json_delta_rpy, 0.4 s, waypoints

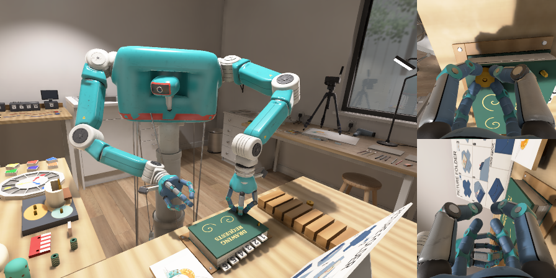R 499 38 109, 88 48 -3, -33 55 -77, 20, tips 0 -17 123, 17 0 123, 0 17 123, -17 0 123. L 477 218 53, 0 1 -100, 39 92 1, 19, tips 0 14 122, 16 0 123, 0 -19 123, -16 0 122. Base. Camera 1086 -28 477, -94 20 -29, 19 98 5

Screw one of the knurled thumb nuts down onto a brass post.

{"right": {"position": {"x": -0.7, "y": -0.1, "z": 0.1}, "rotation": {"roll": 0.2, "pitch": 0.0, "yaw": 0.3}, "thumb": {"thumb_x": 0.0, "thumb_y": -0.1, "thumb_z": -0.4}, "index": {"index_x": 0.1, "index_y": 0.0, "index_z": 0.0}, "middle": {"middle_x": 0.0, "middle_y": -0.4, "middle_z": -0.6}, "ring": {"ring_x": -0.1, "ring_y": 0.0, "ring_z": 0.0}}, "left": {"position": {"x": -0.9, "y": -0.4, "z": 0.5}, "rotation": {"roll": 0.0, "pitch": 0.2, "yaw": -2.4}, "grip": 0.04, "thumb": {"thumb_x": 0.0, "thumb_y": -19.4, "thumb_z": -11.7}, "index": {"index_x": -31.1, "index_y": -2.0, "index_z": -21.0}, "middle": {"middle_x": 1.0, "middle_y": 32.1, "middle_z": -21.0}, "ring": {"ring_x": 27.0, "ring_y": -2.0, "ring_z": -18.0}}, "base": {"forward": 0.2, "left": 0.0, "turn_left": 0.0}}
